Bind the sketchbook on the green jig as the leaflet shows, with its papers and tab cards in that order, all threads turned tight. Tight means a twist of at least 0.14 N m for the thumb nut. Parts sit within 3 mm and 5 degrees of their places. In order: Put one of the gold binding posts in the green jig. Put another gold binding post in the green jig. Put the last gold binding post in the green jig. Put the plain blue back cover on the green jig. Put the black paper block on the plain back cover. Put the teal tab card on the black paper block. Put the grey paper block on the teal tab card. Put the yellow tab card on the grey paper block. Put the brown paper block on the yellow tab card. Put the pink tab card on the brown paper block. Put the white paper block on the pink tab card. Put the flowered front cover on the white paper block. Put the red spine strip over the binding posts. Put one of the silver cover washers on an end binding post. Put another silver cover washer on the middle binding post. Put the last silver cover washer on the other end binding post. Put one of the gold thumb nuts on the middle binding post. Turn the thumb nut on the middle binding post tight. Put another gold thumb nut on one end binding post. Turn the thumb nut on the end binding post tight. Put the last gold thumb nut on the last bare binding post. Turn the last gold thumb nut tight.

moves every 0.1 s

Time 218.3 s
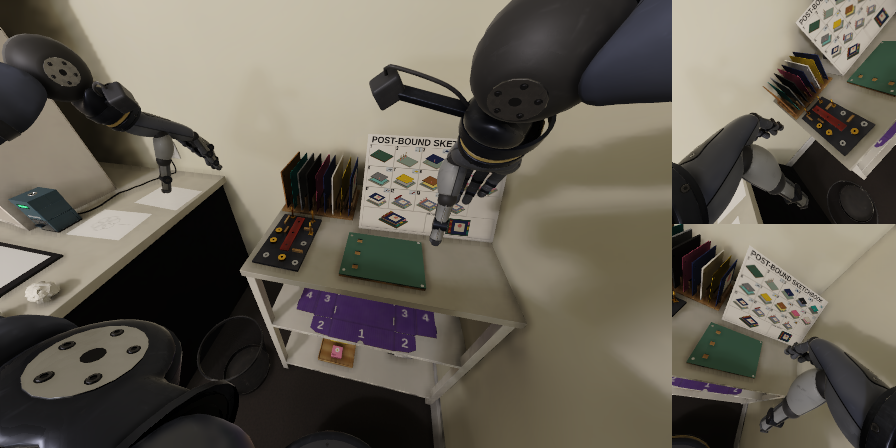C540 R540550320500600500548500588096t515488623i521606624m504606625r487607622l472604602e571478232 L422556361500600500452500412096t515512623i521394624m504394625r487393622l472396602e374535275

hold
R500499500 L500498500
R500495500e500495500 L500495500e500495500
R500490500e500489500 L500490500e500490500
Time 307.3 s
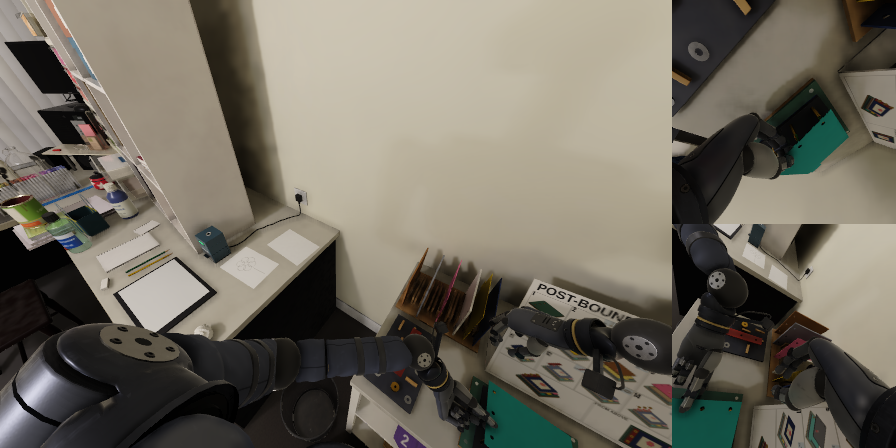C540 R596634306500600500443500582016t515531625i524563626m506562625r490540566l478539560e633556217 L585666278578506438502400494000t516460625i523446625m508449625r490457556l478458551e469629295

L500501499507502496500
L500501500508502498500
L500500500508501502500t498481492i499507497
L500500500508501507500
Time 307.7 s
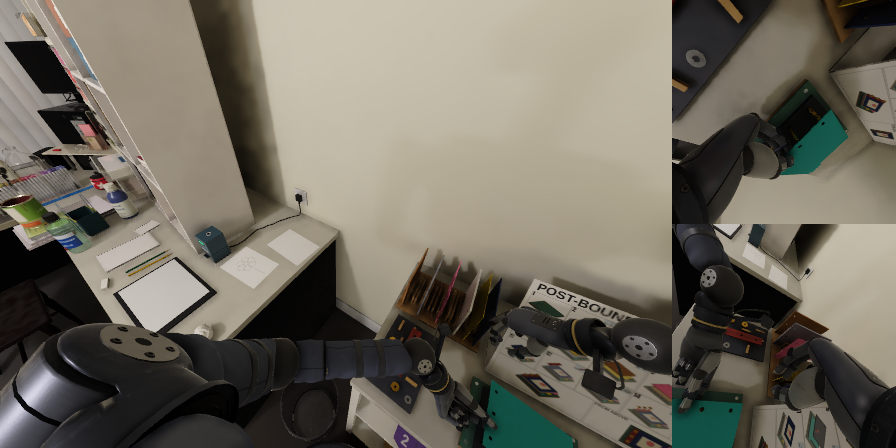C540 R596634306500600500443500582016t515531625i524563626m506562625r490540566l478539560e633556217 L585667278577510437499401484000t516460625i523446625m508449625r490457556l478458551e469629295

L501500499509501511500
L501499499509500512500
L501498500508499512500
L500500500506500509500
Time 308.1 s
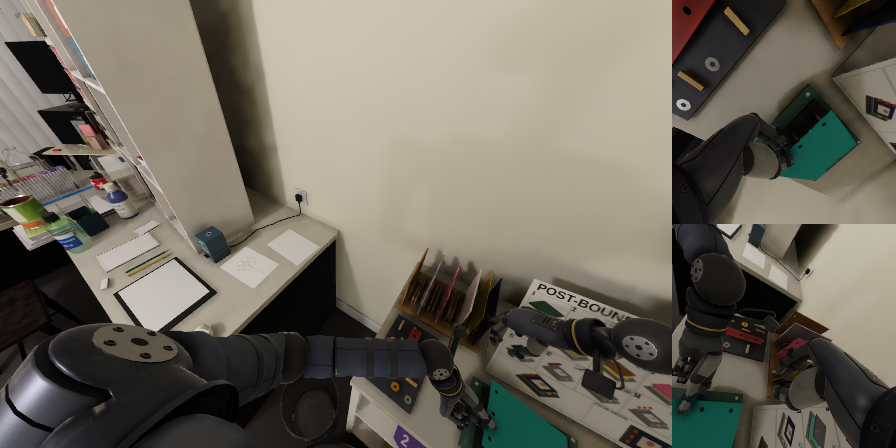C540 R596634306500600500443500582016t515531625i524563626m506562625r490540566l478539560e633556218 L585668278573532439517406470000t515459624i524446625m508449626r490457556l478458551e474626298

L500499500504500506500
L499500500502500503500
L500500500501500501500
L500500500
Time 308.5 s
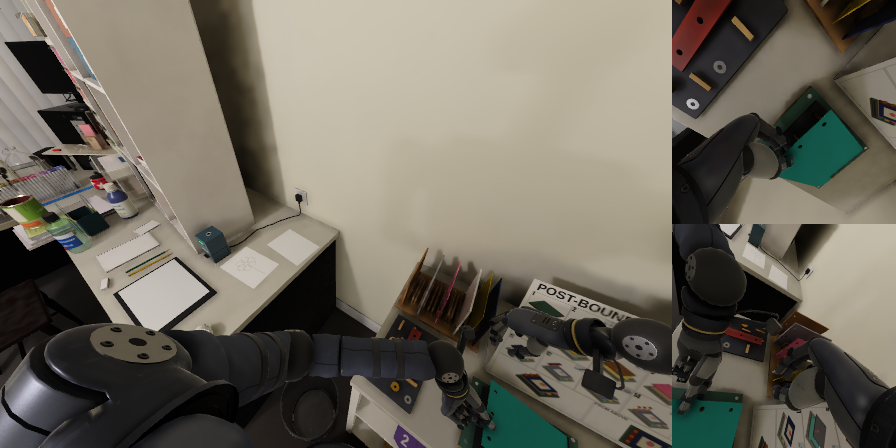C540 R596634306500600500443500582016t515531625i524563626m506562625r490540566l478539560e633556217 L585668278571539441522408466000t515459624i524446625m508449626r490457556l478458551e477625298

hold
R499500501t500502500i500498500
R497500507501498499500m500499500 L501500499
R495500516501497499500 L501501499
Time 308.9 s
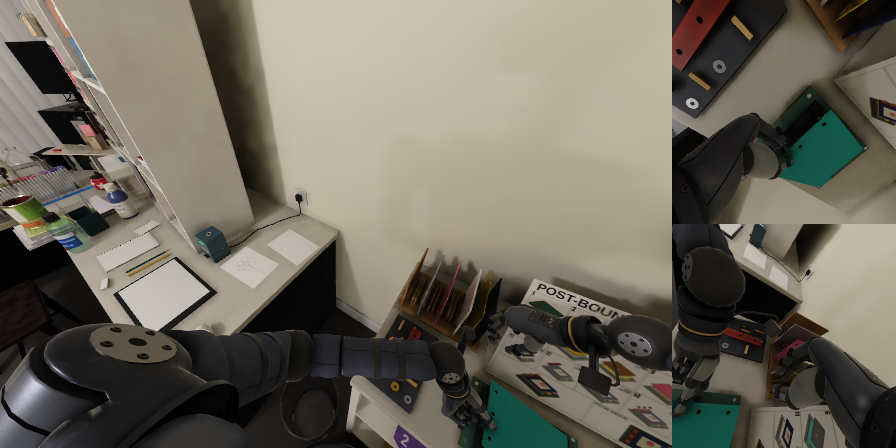C540 R595634308500600500442500581014t515532625i524561626m506562625r490540566l478539560e633556219 L586668278571539441522408466000t515459624i524446625m508449626r490457556l478458551e477625298

R491500530501495500500 L501503499501500501500
R487501541502492500500m500499500e491505540 L500505500502500502500
R485501546503491500500 L500504501503500503500e506496503
R485500548503491500500 L500502501504500505500t500482493i498507498m497510495e509494504
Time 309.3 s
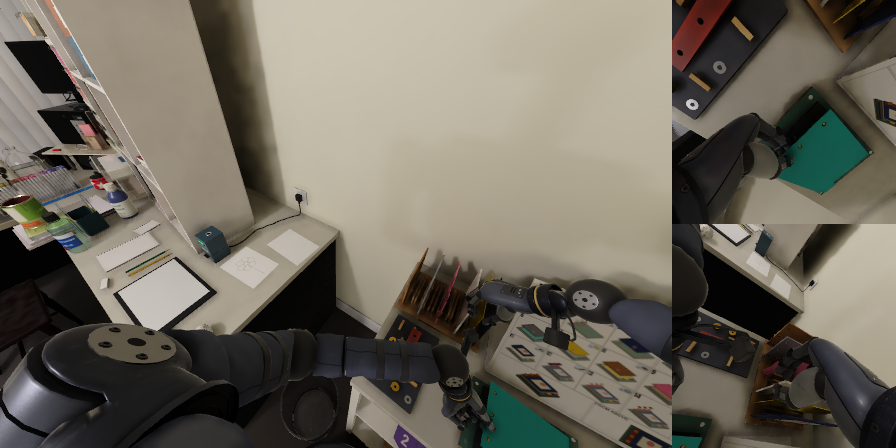C540 R590634326500600503433497574013t515533625i524561626m506561625r490540566l478539560e629559235 L586670278569543442525411463000t515459624i524446625m508449626r490457556l478458551e478625298

R484501548503491500500 L501501499505500508500e515490506
R485501548503491499500 L501502498507500510500e519486510
R485500548503491499500 L501500499506500509500
R486501548503491500500 L500500500504500506500e513490506
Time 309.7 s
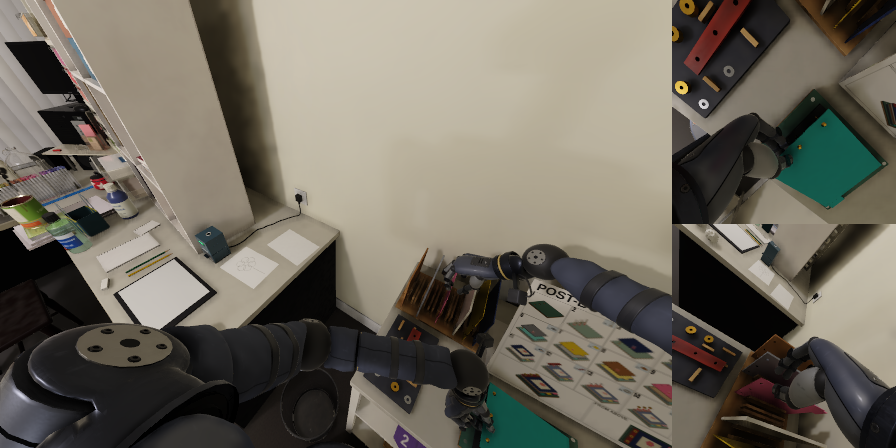C540 R583635347499600507423495563013t515533625i524561626m506561625r490540566l478539560e619565254 L586671277563556447536418456000t515458624i524445626m505448627r490457556l478458551e485620301

R488504547503492500500 L500500500502500503500
R491506544503494499500 Lt500484493i498509496
R496508532502497499500
R501508519
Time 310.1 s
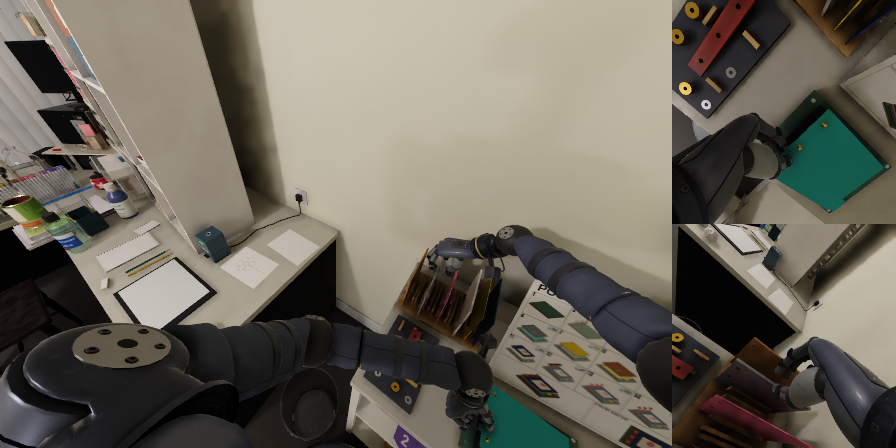C540 R580638364499600509418494557013t515533625i524561626m506561625r490540566l478539560e602573271 L586671277562558447538419455000t514458624i523445625m505448627r490457556l478458551e487618302

R503506508
L500500499
hold
R501499500
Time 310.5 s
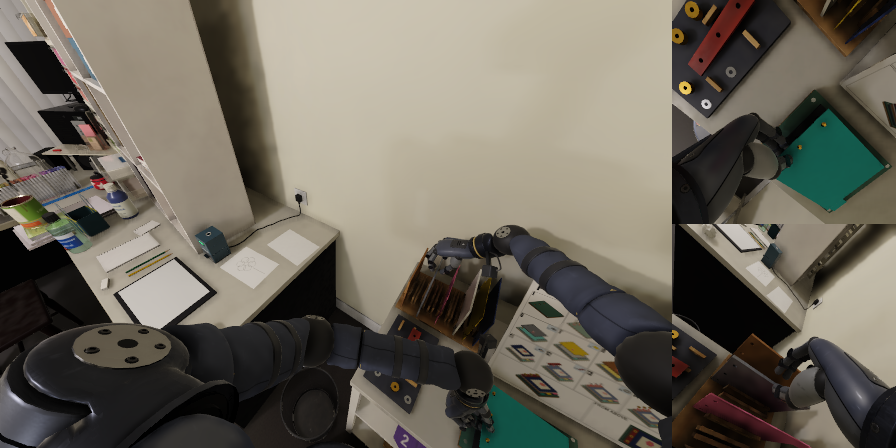C540 R580639365499600510418493557013t515533625i524561626m506561625r490540566l478539560e598574273 L586671278562558447538419455000t514458624i523445625m505448627r490457556l478458551e487618302

hold
hold
R499506498 L500502500497497503500t500492497i499505498m500506497e504496504
R498512496500499501500 L501503499494495505500t500499500i500501500m500501500e508492506
R499515497 L502503500496496504500t500501500i500498500m500499500e507492506
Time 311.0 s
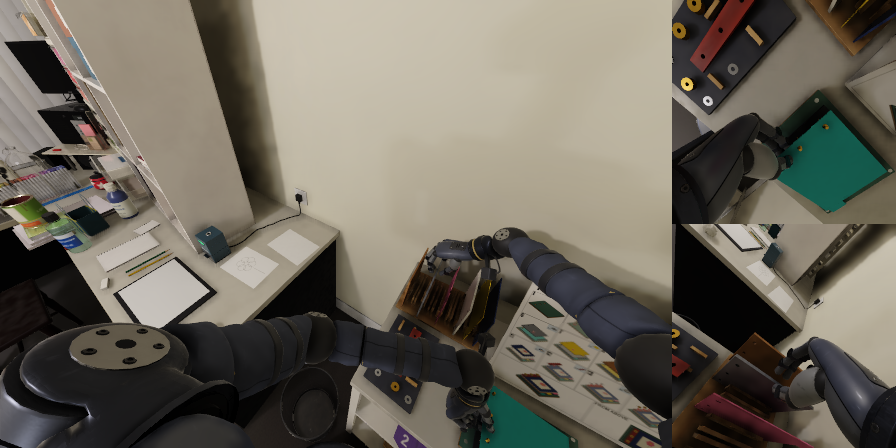C540 R580641364499599510418493557013t515533625i524561626m506561625r490540566l478539560e598575273 L586671277562558447542418460000t514459624i523445625m505447627r490457556l478458551e489617303

R499514499t500505500i500494500m500496500 L500502500499498503500t500502500i500497500m500497500
R499508499t500506500m500495500 L497500502502500503500t500503500i500496500m500497499e504493507
Rt500506500i500493499m500495500 L494498503504500504500t501508500i500492500m500490499r500501502l500501501e504490510
R500500500t500506500i500493499m500495500 L493497504504500505500t501509500m501490499r501503503l500500503e504490509
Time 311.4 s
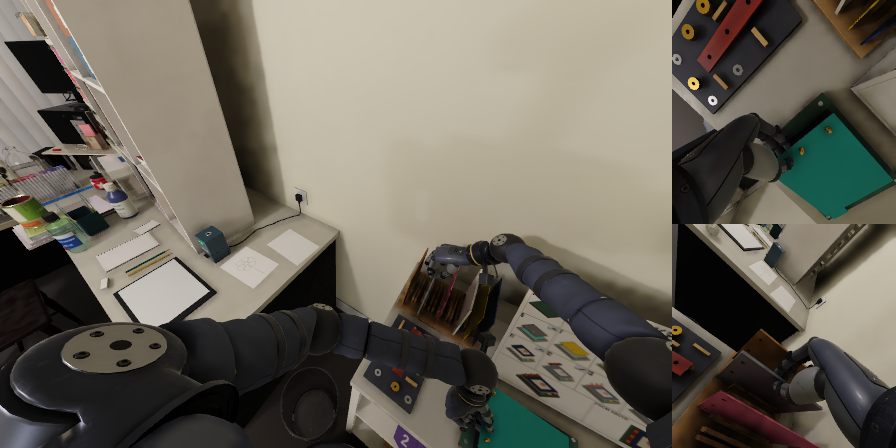C540 R579645364498599510418493556004t515537625i524556626m506556625r490540566l478539560e597577273 L585672278560562449547422460007t514463624i523441625m505442626r490457556l478459551e490613306

Rt500501499i500498499m500495500 L494498503504500505500i500496500m501493499r500501505l500501503e505491507
Rt500504499m500499500 L496499502504500504500m501498499r500501504l501502506e505493503
Rt500512496i498496498m499497498r500500499l500500499 L499500501503500503500
Rt501519493i498492497m499495496r500500497l501500497 L501502501502500502500r500500502l500500503
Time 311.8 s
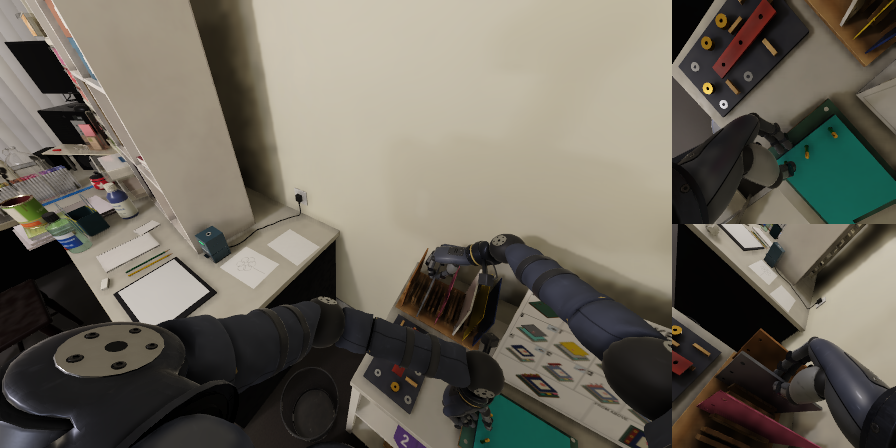C540 R579645364498599510418493557002t515538625i524555626m506555626r490540566l478539559e596578273 L583672279556568453552427456019t515470624i523436625m506436625r490459561l478461557e493611308

Rt502521492i498489496m499492495 L502503500501501502500r500500502l500500502
Ri498489496r500500497l501501497 L502504500r500500502
Rm500491496r500500497l501501497 L502504499r500500502
Rr500500497 L502504499r500500502l501500501
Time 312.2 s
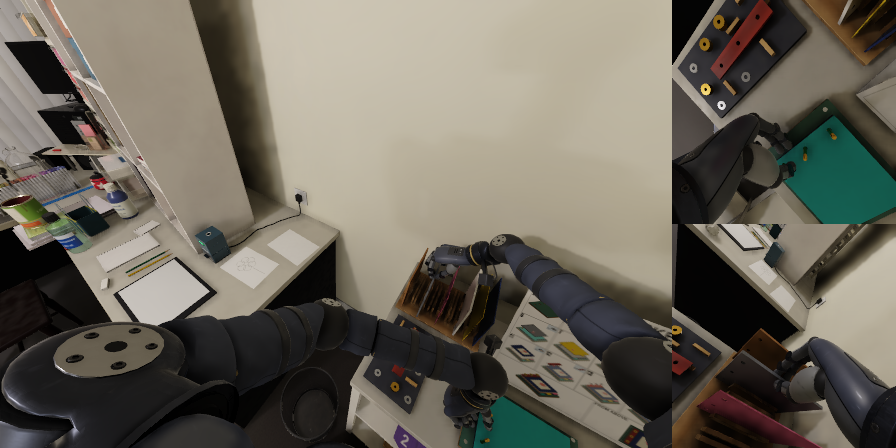C540 R579645364498599510418493557000t515540624i524554626m506555625r490540562l479540556e596578273 L584673279554570453553428455019t515470624i523436625m506436625r490459564l478461559e494610307

Rr500500497l500500498 L503504500r500500502
Rr500500497l500500498
Lm501500500
hold
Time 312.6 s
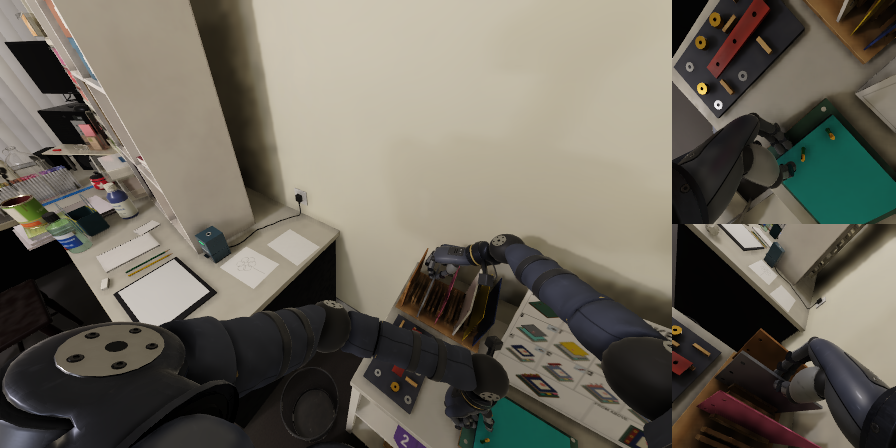C540 R579645364498599510418493557000t515540625i524554626m507554625r490540559l479540553e596578273 L585674279554570453553428455018t515470624i523436625m506436625r490459566l479461560e495610306

Rr500501498l500501499
R500498500 L499499500
R500491500 L495494503
R500482500r499501499l500501499 L490487507501500500500
R500469500 L485476511504501498500
